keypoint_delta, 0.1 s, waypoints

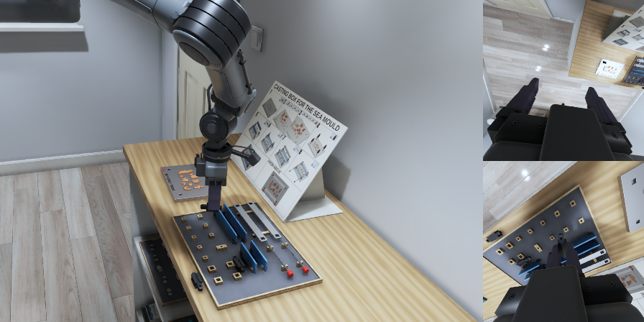R -24 573 926, 0 100 0, -5 0 100, 15. L -208 110 1576, 0 100 0, 40 0 -91, 94. Base. Camera 665, 3 44 90, 100 -8 0

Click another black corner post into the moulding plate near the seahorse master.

R497506532498501514501501484 L500500500500500500500500500
